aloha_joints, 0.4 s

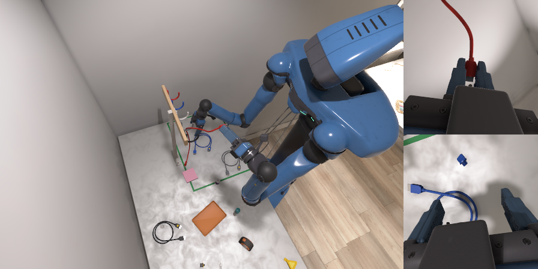R joints 11 8 122 3 -114 -10, 494 -281 93, 29 0 -96, 1 -100 0, 94. L joints 12 45 138 76 -85 132, 474 78 595, 43 -90 10, 55 35 76, 19. Torso joints 571. Camera 719 506 1312, -18 -50 -85, -96 27 4
[0.207, 0.782, 2.400, 1.331, -1.477, 2.312, 0.20, 0.185, 0.144, 2.124, 0.060, -1.982, -0.168, 1.00, 0.571]

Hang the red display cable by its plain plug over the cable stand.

[0.268, 0.565, 2.430, 1.594, -1.472, 1.855, 0.00, 0.184, 0.144, 2.124, 0.059, -1.981, -0.168, 1.00, 0.571]
